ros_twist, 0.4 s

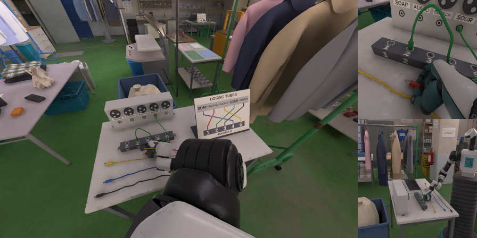R 350 -356 819, 34 30 -89, 62 -78 -3, 2, tips 17 34 106, 18 57 108, 6 45 63, -10 43 56, -22 42 51. Base. Head -67 45. Camera 24 -79 1514, 27 -65 -71, -92 -39 1

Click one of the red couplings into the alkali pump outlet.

twist: {linear: {x: 0.002, y: 0.002, z: 0.008}, angular: {x: 0.00, y: -0.01, z: 0.00}}
gripper: {position: 0.000}
thumb: {thumb_x: 0.000, thumb_y: 0.003, thumb_z: -0.003}
index: {index_x: 0.000, index_y: 0.000, index_z: -0.002}
middle: {middle_x: 0.000, middle_y: 0.000, middle_z: 0.000}
ring: {ring_x: 0.000, ring_y: 0.000, ring_z: 0.000}
little: {little_x: 0.000, little_y: 0.000, little_z: 0.000}
cmd_vel: {linear: {x: 0.000, y: 0.000}, angular: {z: 0.000}}
head: {pan: 0.00, tilt: 0.00}
